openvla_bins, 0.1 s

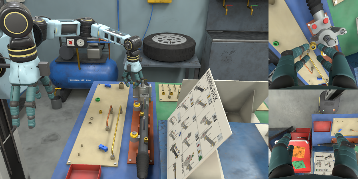R -252 45 647, 0 88 48, 6 -47 88, 112, tips 19 -66 131, 19 66 131, -19 66 131, -19 -66 131. L -7 -28 1333, 0 88 48, 86 24 -44, 20, tips 19 18 131, 19 -18 131, -19 -18 131, -19 18 131. Base. Camera 757, 0 -88 -47

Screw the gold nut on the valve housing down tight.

128 128 128 128 128 128 255 128 128 128 128 128 128 128 128 128 128 128 128 127 128 128 128 134 131 23 128 128 128 128 128 128 128 128 128 128 128 128 128 128 128
